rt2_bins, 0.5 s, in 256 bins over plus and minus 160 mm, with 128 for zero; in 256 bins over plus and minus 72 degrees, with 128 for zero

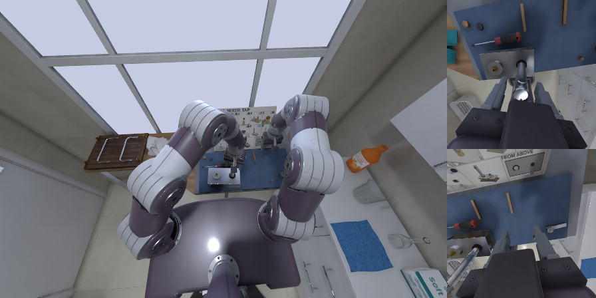R 457 -301 200, 1 0 -100, -1 -100 0, 52. L 354 -90 219, 0 0 -100, -36 -93 0, 59. Base. Camera 12 -8 923, 53 -4 -84, -9 -100 0

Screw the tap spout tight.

0 128 128 128 128 128 128 114 128 128 128 128 128 132 185 128 128 128
